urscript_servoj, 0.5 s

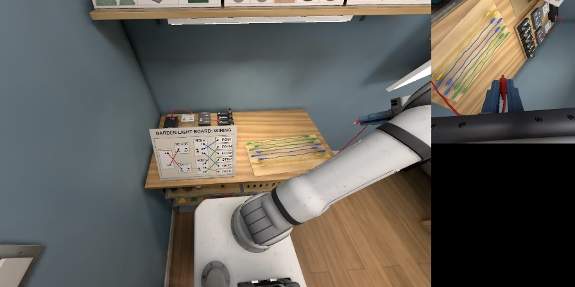R joints 71 31 80 36 94 -45, 351 -451 382, 45 52 -73, 35 64 68, 11. Torso joints 520. Base. Camera -3 144 772, 59 -4 -80, -7 -100 0
servoj([1.2460, 0.5444, 1.3951, 0.6328, 1.6377, -0.7904])
rq_move(230)
set_torso([0.520])
set_base([0.000, 0.000, 0.0000])

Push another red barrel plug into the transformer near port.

servoj([1.1826, 0.4954, 1.3897, 0.8151, 1.7579, -1.1708])
rq_move(254)
set_base([0.000, 0.000, 0.0002])
